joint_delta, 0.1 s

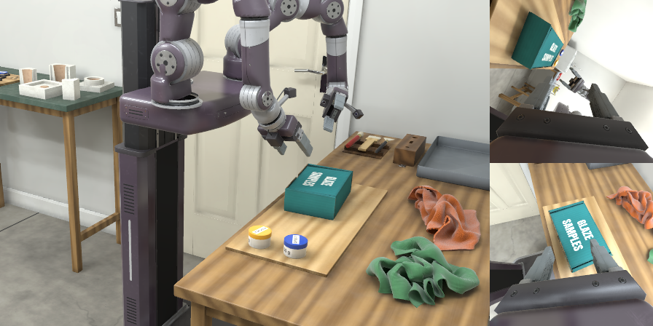R joints -2 1 61 113 107 42 -8, 331 -35 174, 24 65 -72, 97 -16 18, 70. L joints 51 45 36 91 -126 -85 -65, 339 249 198, 27 -95 -18, 35 -7 93, 70. Torso joints 777. Base. Camera 854 -1417 660, -41 85 -34, 89 45 4

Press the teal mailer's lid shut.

R579514442529382513555504 B500500500
